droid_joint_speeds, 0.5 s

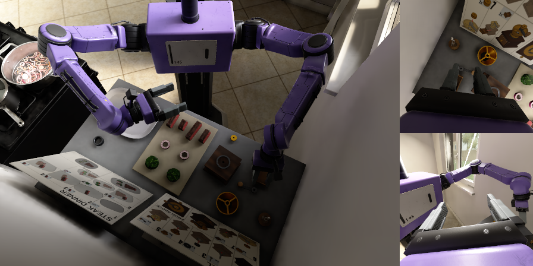R joints 140 45 44 104 56 -86 90, 404 -50 376, -42 91 -7, 87 42 25, 94. L joints 125 42 55 87 85 70 8, 644 231 194, 42 -9 -90, -21 -98 0, 36. Torso joints 791. Base. Camera 835 21 1074, -40 0 -92, 3 100 -1

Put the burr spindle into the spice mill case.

[0.00, 0.00, 0.00, 0.00, 0.00, 0.00, 0.00, 0.00, -0.43, -0.27, 0.09, -0.77, 0.19, -0.12, -0.37, 0.62, 0.000, 0.000, 0.000, 0.000]
